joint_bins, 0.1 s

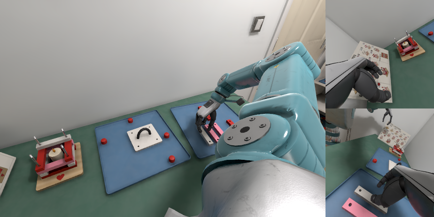R joints 55 101 -95 67 161 -70 -109, 219 -607 58, -15 14 -98, 68 74 1, 14, tips 16 26 124, 16 68 125, 6 43 74. L joints 74 24 -57 119 42 -106 61, 483 69 224, 0 0 -100, -99 16 0, 50, tips 15 -14 124, 21 -79 125, 4 -79 125. Torso joints 291. Base. Head -59 37. Camera 120 -74 560, 41 -68 -60, -86 -52 0

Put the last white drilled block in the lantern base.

128 128 128 128 128 128 128 37 128 128 128 128 128 128 128 128 128 128 128 128 128 128 128 128 133 128 128 128 128 128 128 128 128 128 128 128 128 128 128 128
